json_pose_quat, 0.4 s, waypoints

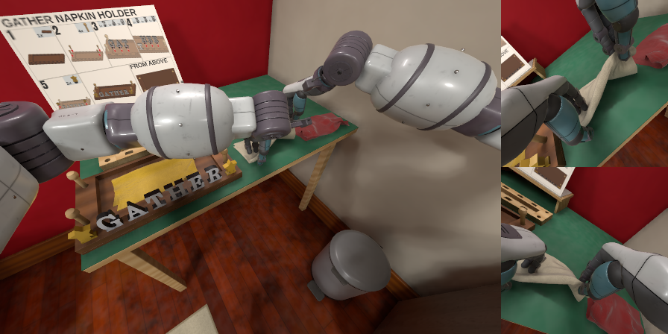R 749 -279 96, 0 0 -100, 97 26 0, 0, tips 21 49 154, 30 67 155, 6 63 154. L 688 -142 22, 0 0 -100, -99 -12 0, 40, tips 22 -28 153, 30 -88 155, 6 -88 154. Base. Camera 257 -18 458, 65 -15 -75, -23 -97 0
{"right": {"position": [0.749, -0.279, 0.096], "rotation": [0.002, -0.609, -0.793, -0.001], "gripper": 0.000, "thumb": [0.021, 0.049, 0.154], "index": [0.030, 0.067, 0.155], "middle": [0.006, 0.063, 0.154]}, "left": {"position": [0.688, -0.142, 0.022], "rotation": [0.003, 0.749, -0.663, 0.000], "gripper": 0.040, "thumb": [0.022, -0.028, 0.153], "index": [0.030, -0.088, 0.155], "middle": [0.006, -0.088, 0.154]}, "base": [0.000, 0.000, 0.000]}

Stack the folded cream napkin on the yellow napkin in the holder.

{"right": {"rotation": [0.002, -0.607, -0.795, 0.000], "thumb": [0.022, 0.066, 0.149], "index": [0.029, 0.056, 0.152], "middle": [0.006, 0.059, 0.152]}, "left": {"position": [0.692, -0.141, 0.021], "rotation": [0.003, 0.748, -0.663, 0.000], "gripper": 0.028, "thumb": [0.022, -0.034, 0.153], "index": [0.030, -0.081, 0.155], "middle": [0.006, -0.082, 0.154]}}
